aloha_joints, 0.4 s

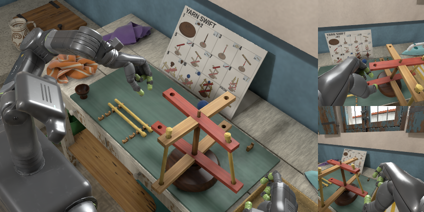R joints 66 108 -49 106 153 -51 -13, 384 -387 325, 13 70 -71, 94 14 31, 33, tips 15 13 110, 15 80 110, 7 43 74, -10 40 66, -21 39 60. L joints 101 40 -57 122 79 -88 99, 423 45 340, 0 -57 -82, -99 -10 7, 9, tips 15 -29 125, 15 -64 126, 7 -43 74, -10 -40 66, -22 -39 60. Torso joints 237. Base. Camera -108 -576 1119, 48 50 -72, 73 -69 0
[1.771, 0.705, -1.003, 2.122, 1.385, -1.536, 1.726, 0.10, 0.015, -0.029, 0.125, 0.015, -0.064, 0.126, 0.007, -0.043, 0.074, -0.010, -0.040, 0.066, -0.022, -0.039, 0.060, 1.149, 1.887, -0.857, 1.857, 2.678, -0.896, -0.227, 0.35, 0.015, 0.013, 0.110, 0.015, 0.080, 0.110, 0.007, 0.043, 0.074, -0.010, 0.040, 0.066, -0.021, 0.039, 0.060, 0.237, 0.000, 0.000, 0.000]

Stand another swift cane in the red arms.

[1.905, 0.656, -1.109, 1.987, 1.415, -1.694, 1.464, 0.10, 0.015, -0.029, 0.125, 0.015, -0.065, 0.126, 0.007, -0.043, 0.074, -0.010, -0.040, 0.066, -0.021, -0.038, 0.059, 1.149, 1.888, -0.851, 1.856, 2.678, -0.899, -0.222, 0.35, 0.015, 0.013, 0.110, 0.016, 0.081, 0.111, 0.007, 0.044, 0.073, -0.010, 0.040, 0.066, -0.021, 0.039, 0.060, 0.235, 0.000, 0.000, 0.000]
